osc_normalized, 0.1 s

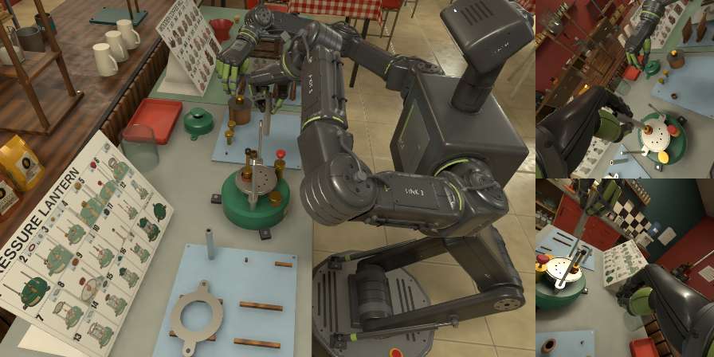R 565 -188 251, 15 35 -92, 36 85 38, 0, tips 15 42 124, 24 51 125, 6 50 125, -10 41 60, -21 40 55. L 450 -15 325, 5 0 -100, -86 51 -4, 6, tips 15 -33 124, 24 -54 125, 6 -55 125, -10 -42 56, -22 -42 51. Base. Camera 408 705 808, 3 -71 -71, -99 -9 5

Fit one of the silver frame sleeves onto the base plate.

[0.001, -0.002, -0.001, 0.000, 0.000, 0.000, 1.00, 0.000, 0.000, 0.000, 0.000, 0.000, 0.000, 0.000, 0.000, 0.000, 0.000, 0.000, 0.000, 0.000, 0.000, 0.000, 0.025, -0.084, 0.040, -0.003, 0.005, -0.023, 1.00, 0.000, 0.000, 0.000, 0.000, 0.000, 0.000, 0.000, 0.000, 0.000, 0.000, 0.000, 0.000, 0.000, 0.000, 0.000, 0.000, 0.000, 0.000]
